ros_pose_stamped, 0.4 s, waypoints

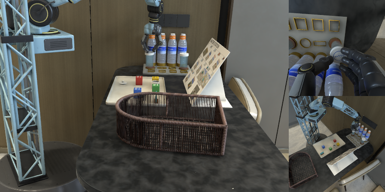R 764 75 144, 1 15 -99, -84 54 7, 23, tips 0 -22 174, 30 19 177, 0 24 177, -30 18 177. Base. Camera -353 -1631 523, 50 80 -33, 85 -53 2
pose: {position: {x: 0.7636, y: 0.0754, z: 0.1443}, orientation: {x: -0.474, y: 0.877, z: 0.065, w: 0.041}}
gripper: {position: 0.0226}
thumb: {thumb_x: 0.0000, thumb_y: -0.0216, thumb_z: 0.1740}
index: {index_x: 0.0303, index_y: 0.0194, index_z: 0.1767}
middle: {middle_x: 0.0000, middle_y: 0.0243, middle_z: 0.1768}
ring: {ring_x: -0.0303, ring_y: 0.0182, ring_z: 0.1772}
base: {forward: 0.0000, left: 0.0000, turn_left: 0.000}

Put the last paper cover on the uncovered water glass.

pose: {position: {x: 0.7600, y: 0.0772, z: 0.1436}, orientation: {x: -0.475, y: 0.877, z: 0.044, w: 0.053}}
gripper: {position: 0.0418}
thumb: {thumb_x: 0.0000, thumb_y: -0.0344, thumb_z: 0.1762}
index: {index_x: 0.0303, index_y: 0.0341, index_z: 0.1787}
middle: {middle_x: 0.0000, middle_y: 0.0313, middle_z: 0.1778}
ring: {ring_x: -0.0303, ring_y: 0.0302, ring_z: 0.1782}
base: {forward: -0.0002, left: 0.0000, turn_left: 0.000}
